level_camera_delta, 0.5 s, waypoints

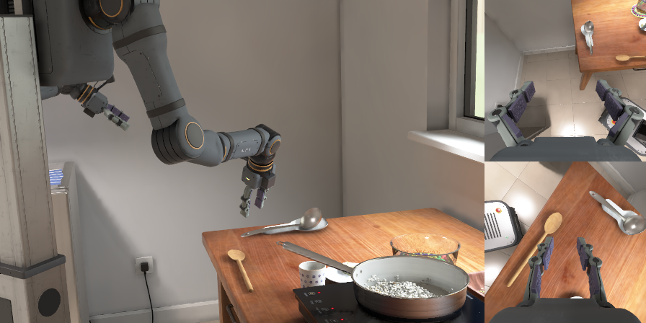R 6 468 1708, -16 87 47, 71 -23 66, 44. L -375 275 2046, 74 64 18, 17 9 -98, 106. Camera 632, -1 20 98, 100 5 0

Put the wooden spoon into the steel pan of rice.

R482568336512563535500 L500500500500500500500
